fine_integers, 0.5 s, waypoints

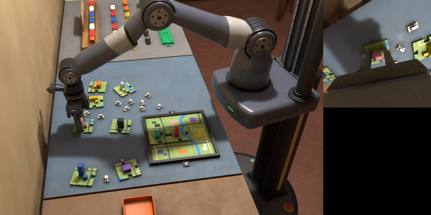R 678 -104 874, 0 0 -100, -33 -94 0, 35. Base. Camera 753 916 1768, -27 -71 -64, -93 36 -1
67838,-10372,87357,-30939,5298,-24,3474,0,0,0

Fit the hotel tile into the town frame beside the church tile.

67798,-10397,87362,-30939,5297,-12,0,-4,6,4
